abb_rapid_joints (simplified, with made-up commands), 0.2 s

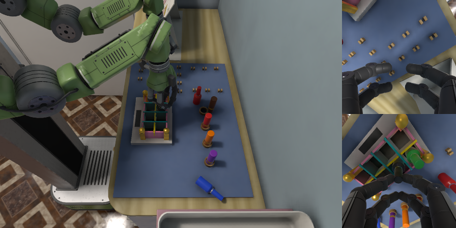R joints -27 -18 81 45 41 -134 25, 477 -31 1000, 11 -10 -99, 65 76 -1, 10, tips 18 -14 146, 18 12 146, -18 5 145, -18 -6 145. L joints 3 -27 68 78 126 141 82, 463 216 999, 14 0 -99, -76 64 -11, 21, tips 18 18 130, 18 -19 131, -18 -19 131, -18 19 131. Torso joints 806. Base. Camera 480 -461 1570, 2 55 -83, 100 -1 2
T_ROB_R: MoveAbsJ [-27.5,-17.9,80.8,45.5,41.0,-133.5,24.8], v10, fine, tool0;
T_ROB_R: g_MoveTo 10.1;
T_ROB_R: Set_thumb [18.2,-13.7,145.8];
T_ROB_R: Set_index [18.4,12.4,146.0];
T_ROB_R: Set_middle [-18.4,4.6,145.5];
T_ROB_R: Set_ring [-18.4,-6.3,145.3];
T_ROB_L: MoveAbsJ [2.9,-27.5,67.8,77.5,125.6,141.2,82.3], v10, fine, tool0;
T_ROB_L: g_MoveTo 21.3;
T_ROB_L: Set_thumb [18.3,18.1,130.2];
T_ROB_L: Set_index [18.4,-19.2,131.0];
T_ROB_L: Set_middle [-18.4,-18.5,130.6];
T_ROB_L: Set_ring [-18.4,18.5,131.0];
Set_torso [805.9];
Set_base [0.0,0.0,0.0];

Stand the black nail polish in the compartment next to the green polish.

T_ROB_R: MoveAbsJ [-27.5,-17.7,81.0,45.2,41.1,-133.8,25.1], v10, fine, tool0;
T_ROB_R: g_MoveTo 0.0;
T_ROB_R: Set_thumb [18.2,-3.0,141.4];
T_ROB_R: Set_index [18.4,-2.7,140.0];
T_ROB_R: Set_middle [-18.4,-9.2,137.8];
T_ROB_R: Set_ring [-18.4,8.3,138.3];
T_ROB_L: MoveAbsJ [2.9,-27.4,67.7,77.5,125.6,141.2,82.3], v10, fine, tool0;
T_ROB_L: g_MoveTo 21.4;
T_ROB_L: Set_thumb [18.2,18.2,130.2];
T_ROB_L: Set_index [18.4,-19.7,130.6];
T_ROB_L: Set_middle [-18.4,-18.4,130.7];
T_ROB_L: Set_ring [-18.4,18.8,131.1];
Set_base [-0.2,-0.1,0.0];
